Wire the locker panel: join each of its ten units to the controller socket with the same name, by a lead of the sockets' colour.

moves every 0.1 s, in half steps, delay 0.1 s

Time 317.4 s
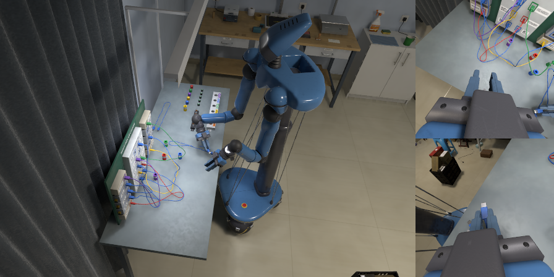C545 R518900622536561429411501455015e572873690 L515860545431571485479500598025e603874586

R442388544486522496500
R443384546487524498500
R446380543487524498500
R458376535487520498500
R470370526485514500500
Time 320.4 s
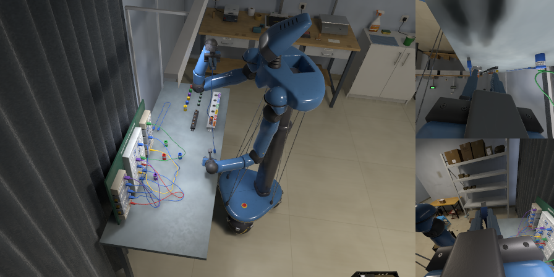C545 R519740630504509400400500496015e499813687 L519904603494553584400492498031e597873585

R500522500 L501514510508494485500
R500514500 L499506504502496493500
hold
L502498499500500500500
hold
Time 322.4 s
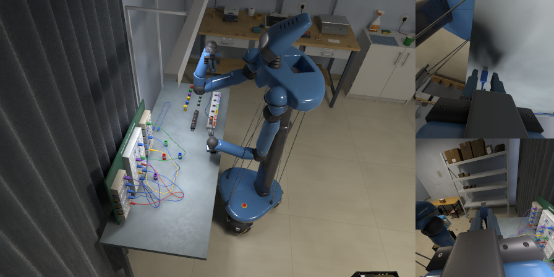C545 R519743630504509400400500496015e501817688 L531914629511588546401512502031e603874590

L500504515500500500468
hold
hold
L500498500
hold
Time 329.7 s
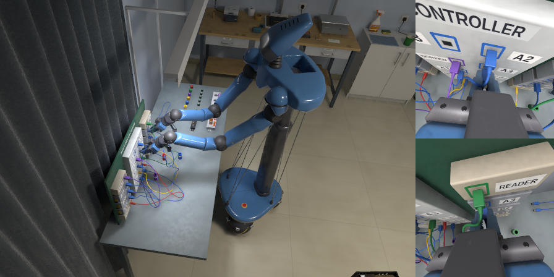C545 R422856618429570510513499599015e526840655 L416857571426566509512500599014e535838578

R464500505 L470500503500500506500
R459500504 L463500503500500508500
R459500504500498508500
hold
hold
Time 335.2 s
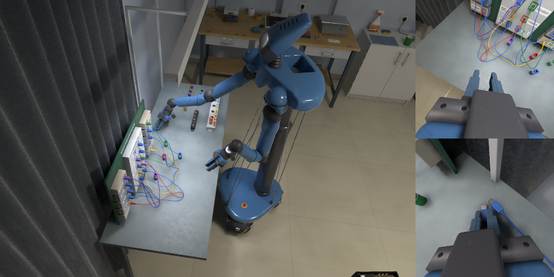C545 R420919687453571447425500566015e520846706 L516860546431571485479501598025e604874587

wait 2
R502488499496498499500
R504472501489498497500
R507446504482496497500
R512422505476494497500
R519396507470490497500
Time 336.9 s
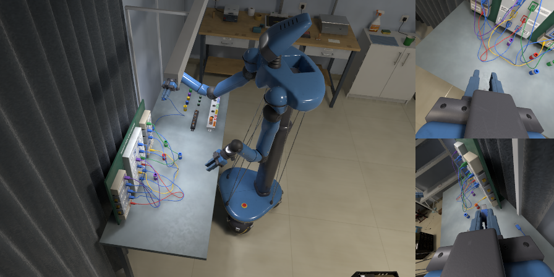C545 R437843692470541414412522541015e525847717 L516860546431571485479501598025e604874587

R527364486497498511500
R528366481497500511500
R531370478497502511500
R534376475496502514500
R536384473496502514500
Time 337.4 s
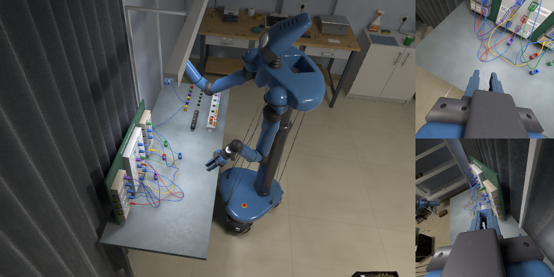C545 R446803687466536413409512541015e517839719 L516860546431571485479501598025e604874587

R537394470495500512500
R541402469495500510500
R545412470495500510500
R549420469495498510500
R552428465495496510500
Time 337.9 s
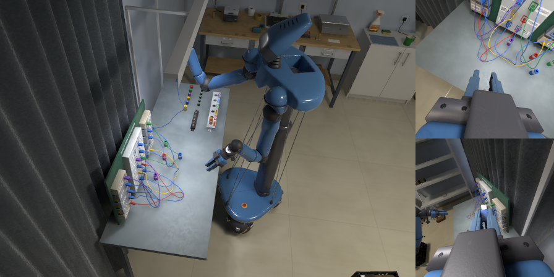C545 R456778679462529412409505541015e513832719 L516861546431571485479501598025e604874587

R556434464495494510500 L499500502502500499506
R560438463495492510500 L493504512510502499500
R563444460497490509500 L484510530520504496500
R566450457498488509500 L469520557535504492500
R570456456498488507500 L454526585552506484500
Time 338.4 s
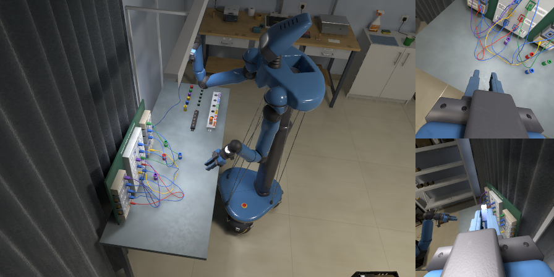C545 R472760669465522409407498536015e508825718 L514862549432573491480493598025e603874586

R573462457498488507500 L449532601561508475500
R575468459498488509500 L447534608564508468500
R577472456498488507500 L447534610561506461500
R577474456497492505500 L448532612560506455500
R570474460492508500500 L449532609555504452500
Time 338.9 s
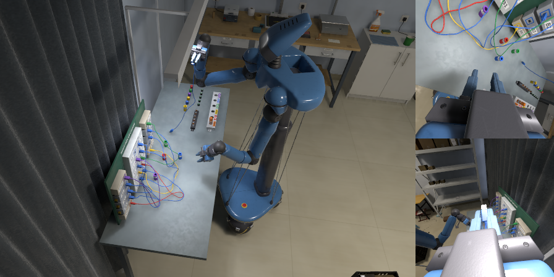C545 R492750657473519406404492526015e504819714 L501870576453580536477449583031e587871580

R559478466486524496500 L451534602549502448500
R544482472484526494500 L455532595542500446500
R529486479488520493500 L459530587534500446500
R507488494492514494500 L464530582524500447500
R484490511495508497500 L466530575515498447500
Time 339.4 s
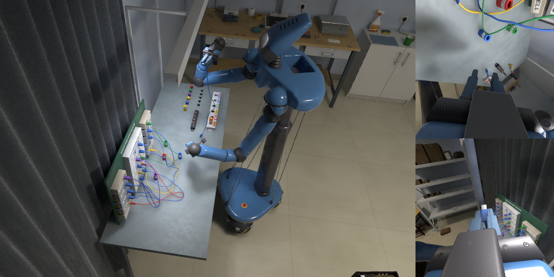C545 R506745648458510410409498542015e500813705 L488880603492571570448437558031e566864579

R463490524498504499500 L471530569510498449500
R450490530 L475528564505498453500
R448486530 L478530559497494455500
R451484525 L479532556494492458500
R460482518 L484534551489490464500
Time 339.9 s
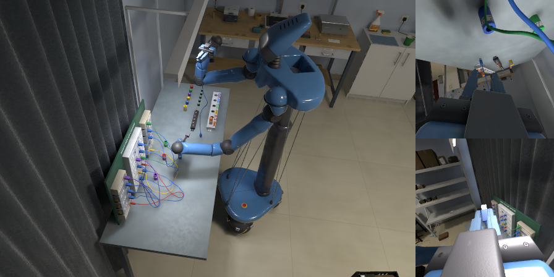C545 R496742654455509411411501545015e501813710 L481888622522562575422465552031e547851584

R472482512 L486536544486490467500
R485492507 L493536533484490474500
R496506501 L499530525486492481500
R500516500 L503522516490494486500
R502520499 L502512508492496494500
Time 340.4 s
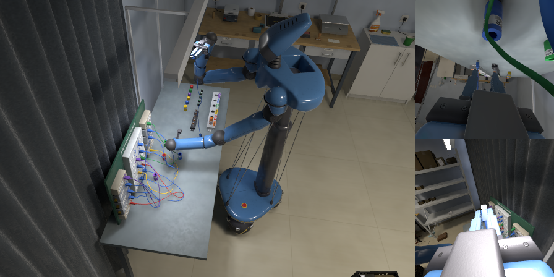C545 R489740657455509411411500546015e501813712 L478898633535563570412495548031e534838590

L501506502495498497500
R502504499
hold
hold
L502500499
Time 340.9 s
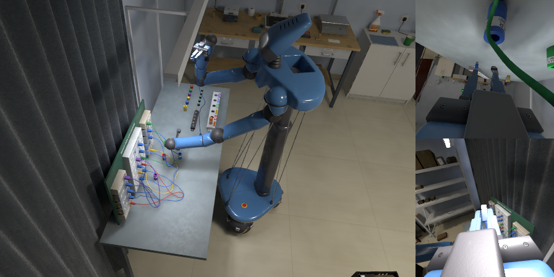C545 R490743657455509411411500546015e502816712 L478899634536564568411500546031e533836591

hold
hold
hold
L507504508
L516512520499502498500
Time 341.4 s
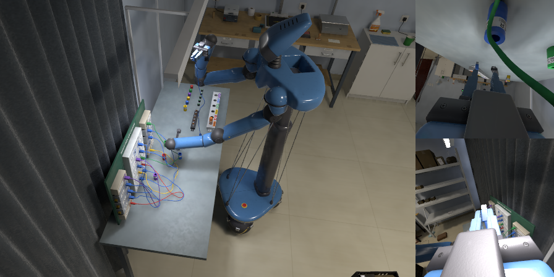C545 R490743657455509411411500546015e502816712 L478899634535564568411500546031e533836591

L530522537501504496500
L540528551500504494500
L547534559498502494500
L550534562496502495500
L550532562
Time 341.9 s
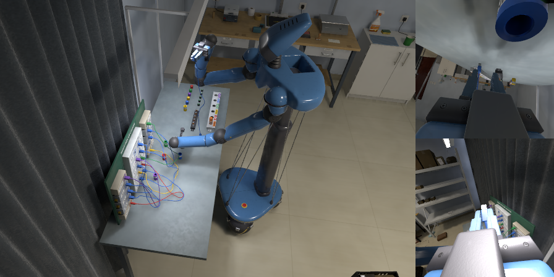C545 R489743657455509411411500546015e502816712 L487906644540563567412504548031e539842597

L546530561499502498500
L543526558498502499500
L537520554
L531514547
L527506540
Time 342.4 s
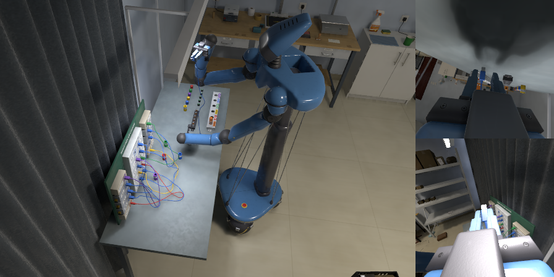C545 R490743657455509411411500546015e502816712 L500914662542564564413507550031e549851605

L522504533
L517500528
L512500519499500498500
L507500510
L502498506
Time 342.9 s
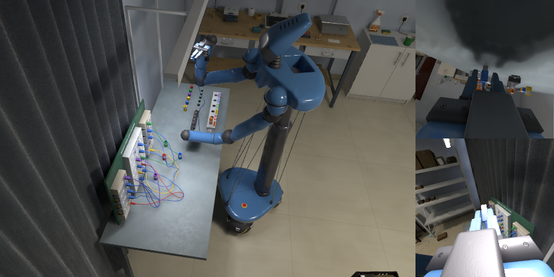C545 R490743657455509411411500546015e502816712 L505915669542564564413508550031e552853607

hold
hold
L502500499500500500468
hold
hold
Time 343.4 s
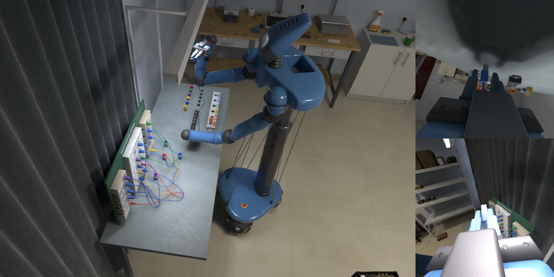C545 R490743657455509411411500546015e502816712 L505915670543564564413508550031e552853608

hold
hold
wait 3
R494510508501504498500 L497484497508500500500
R485524521503508495500 L496464493519500501500
R476546537505514490500 L492434481532500501500
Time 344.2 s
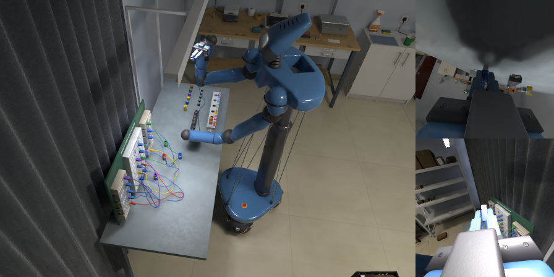C545 R489744658453510412412501547015e503818713 L504912670542561567413506550014e553854606

R467566550509518487500 L486408469545500503500
R466576554508518485500 L480392454550502508500
R469580551507518481500 L476388442550500512500
R475578543507516481500 L475392432544498516500
R479572534507514481500 L475396424541498519500
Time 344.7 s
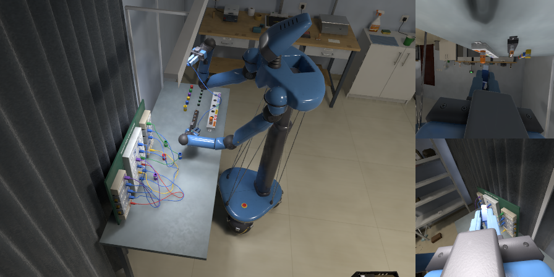C545 R481761670443521421420509560015e510829718 L500889660539535585414482548014e555857597

R482568524505512482500 L473402418537496524500
R484566517503508482500 L473406416533494528500
R486564510501506483500 L473410412528492529500
R487560504501506483500 L473414410521490529500
R488558493501504483500 L472418406517488530500
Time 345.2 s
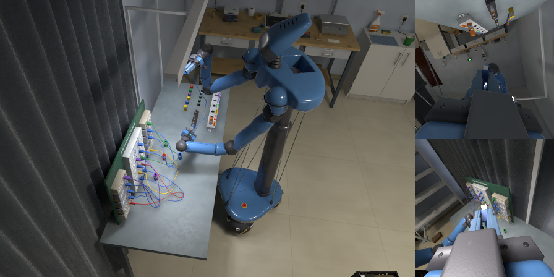C545 R476780677440533427429519567015e518840717 L492863638529514595420449532014e555858586

R490556486501502483500 L472420406516486533500
R490556480499500484500 L471422404512484534500
R490554474499500484500 L471424404508482533500
R490552467499500484500 L471426404504480534500
R488552462499500484500 L471428402500478535500
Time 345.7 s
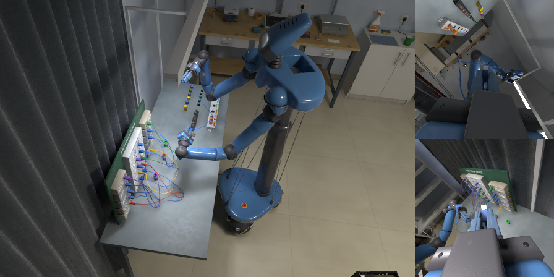C545 R472796672445542428434531568015e524849710 L484841612512509599437424514014e552854574

R487554456499500484500 L469428403496474535500
R486554448499500484500 L466430402491472534500
R484554440499500484500 L460432401488470535500
R480556435500502485500 L454434401481468535500
R476560428502506485500 L445438402475464535500
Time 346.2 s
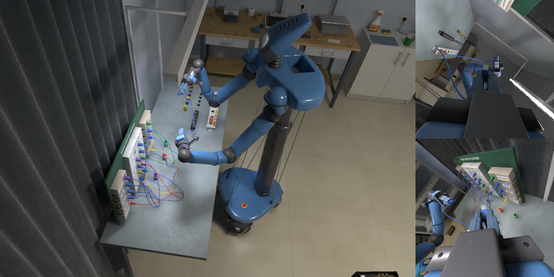C545 R468811659453550427439541568015e529855699 L475822585483514598464407507014e549847560

R473564425504510484500 L436442404471462536500
R465574425506516484500 L427448409465462536500
R456584432510522484500 L418456416458464534500
R447596447517530487500 L411470435449468532500
R440604466522538489500 L411484454444474529500
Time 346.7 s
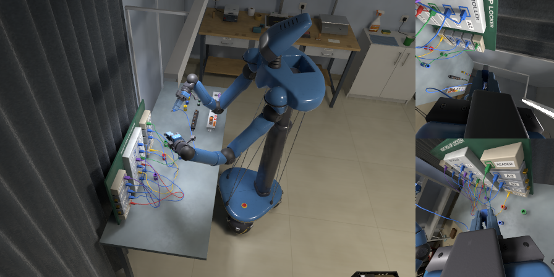C545 R459831639453560435455546576015e535859686 L456807559446529579491405529014e544834548

R438610483527542492500 L415498473439482525500
R440610495530542497500 L421510486435488522500
R440610501534542500500 L430524496430496517500
R442608503537542506500 L438538502426502512500
R446596493534536511500 L447554505426506505500
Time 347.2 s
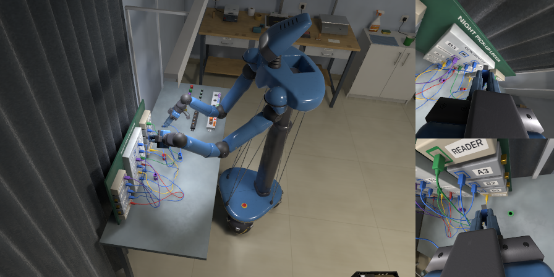C545 R443862634440576473490526596015e540860676 L434807551427551547504436577014e535824552

R449582484531528514500 L456572507427508499500
R457560475523518514500 L463582509438510496500
R467540468514510511500 L468584512453508495500
R477522473506506507500 L477574513468504497500
R486510481 L483556512480502498500
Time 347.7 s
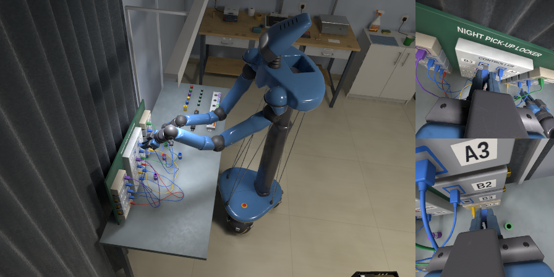C545 R430882629431572507511501599015e538855666 L422825552429569516512490599014e530824564

R493504490 L490536507489500499500
R496500495500500500500 L495522504
R499500498 L499510502
hold
hold
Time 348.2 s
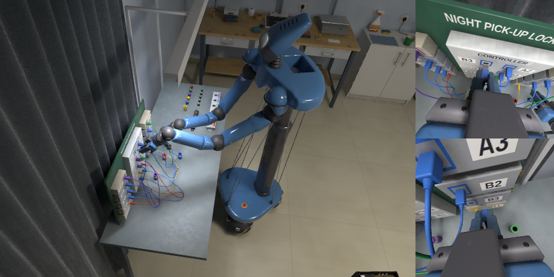C545 R428884626430571509512500599015e536853663 L419835553430571509513500599014e530827567

hold
hold
hold
L501498502
hold
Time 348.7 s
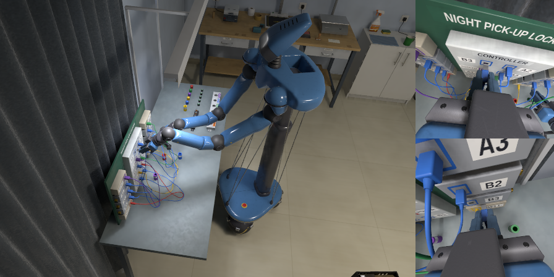C545 R428884626430571509512500599015e536853663 L419835553430571509513500599014e530827567

hold
hold
R498502494 L500504500
R494506487501500502500 L500510500499500498500
R492510480 L498516501
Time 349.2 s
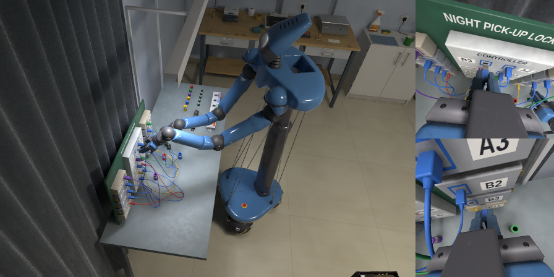C545 R428884625430571509512500599015e536853663 L419835554430570509513500599014e530827568

R490512474501500502500 L496520501499500498500
R489508470 L492520502
R491506471 L490516503
R491502484 L492510500
R492502494 L494504500
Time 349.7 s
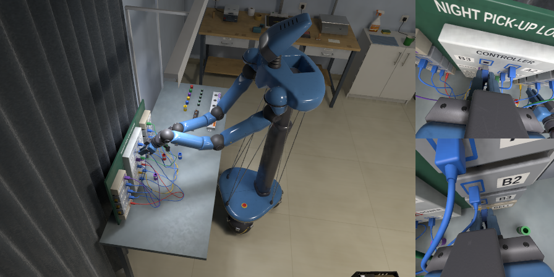C545 R425887618429570509512500599015e532847658 L417840554431572509513500599014e530827568

R492500500 L492500500
R490498501 L490498503
R488498502 L490500503
R489498503 L490498501
R492498502 L492496500
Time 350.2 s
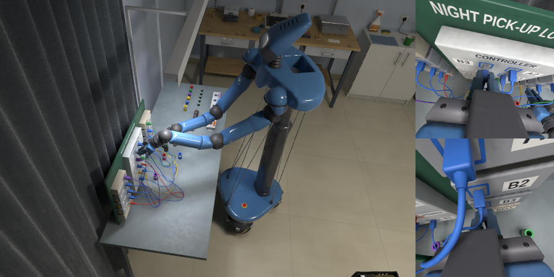C545 R422887618429570509512500599015e530845657 L415841554431572509513500599014e529825568

hold
hold
R486498502499502502500 L488498502
R478500504499500504500 L482498501499500504500
R474498504 L478498503
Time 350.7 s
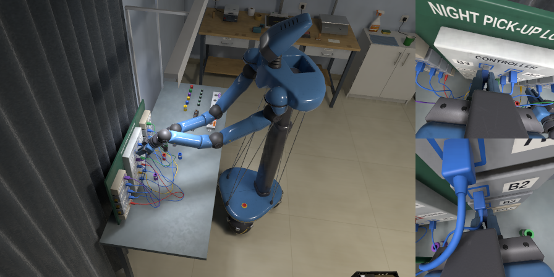C545 R422887618429570509513500599015e529844657 L414841554431572509513500599014e528822568

R472498504499500504500 L474498504500500506500
R466500504500500506500 L468498503
R461500503500500508500 L463498503500498508500
R461500503
hold
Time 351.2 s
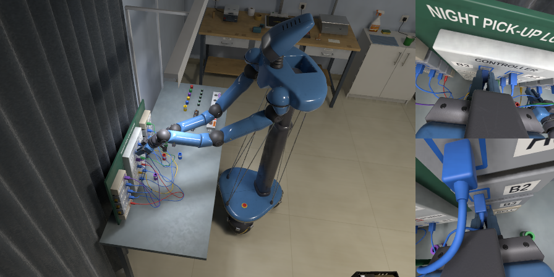C545 R420887618428569510513499599015e527841656 L412841555430571509512500599014e526819568

L471498502500500506500
hold
hold
hold
R484498503499500502500 L486498502499500504500
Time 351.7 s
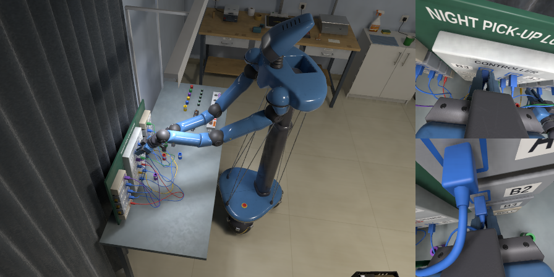C545 R420887618428569510513499599015e527841656 L412841555431572509513500599014e526819568

R496498501498500499511 L498498501498500501511
R501498502 L501498502
L499498502
hold
hold
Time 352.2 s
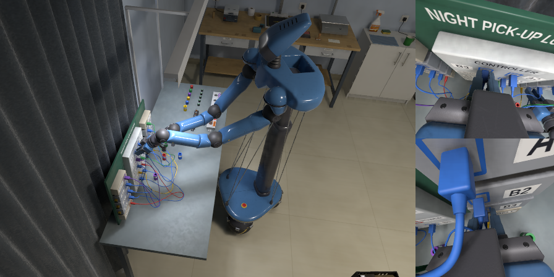C545 R419887618429570509513500599026e528843657 L412841555431572509513500599020e527821569

hold
L502500499
R508494500 L510494499
R520488498 L520488498
R539478499499500498500 L538482495502500499500
